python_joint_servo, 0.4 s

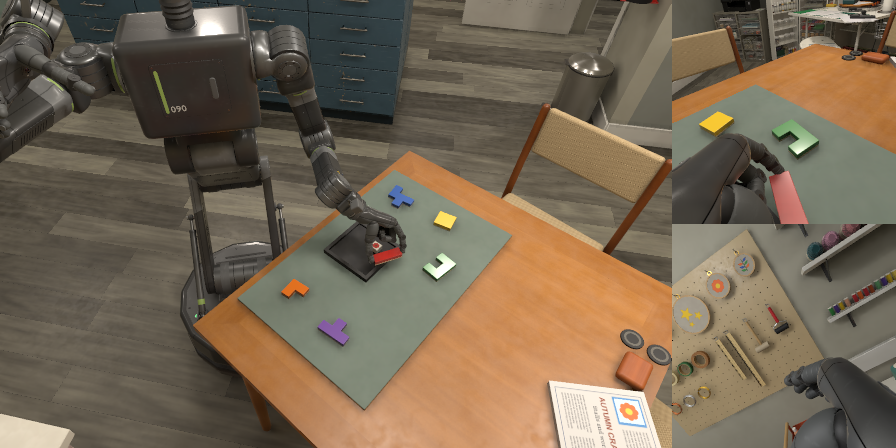R joints 87 35 -32 131 36 -105 120, 442 -134 1396, 71 64 -27, 70 -69 18, 96, tips 15 -12 123, 21 106 124, 4 106 125, -13 107 122, -28 104 102. L joints -15 13 7 123 -28 -86 108, 336 419 810, 52 10 -85, 18 -98 0, 50, tips 15 -2 125, 15 -89 126, 6 -45 63, -10 -43 56, -22 -42 50. Torso joints 327. Base. Camera 1045 157 1751, -66 12 -74, 18 98 0
right.servo_j([1.520, 0.603, -0.555, 2.279, 0.629, -1.840, 2.097])
right.gripper.move(0.096)
right.move_thumb(0.015, -0.012, 0.123)
right.move_index(0.021, 0.106, 0.124)
right.move_middle(0.004, 0.106, 0.125)
right.move_ring(-0.013, 0.107, 0.122)
right.move_little(-0.028, 0.104, 0.102)
left.servo_j([-0.261, 0.220, 0.116, 2.144, -0.492, -1.495, 1.878])
left.gripper.move(0.050)
left.move_thumb(0.015, -0.002, 0.125)
left.move_index(0.015, -0.089, 0.126)
left.move_middle(0.006, -0.045, 0.063)
left.move_ring(-0.010, -0.043, 0.056)
left.move_little(-0.022, -0.042, 0.050)
torso.move(0.327)
base.move(0.000, 0.000, 0.000)

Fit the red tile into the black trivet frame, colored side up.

right.servo_j([1.521, 0.603, -0.555, 2.279, 0.630, -1.841, 2.096])
left.servo_j([-0.209, 0.179, 0.047, 2.111, -0.649, -1.744, 2.108])
left.gripper.move(0.035)
left.move_thumb(0.016, -0.014, 0.126)
left.move_index(0.016, -0.076, 0.125)
left.move_little(-0.021, -0.041, 0.051)
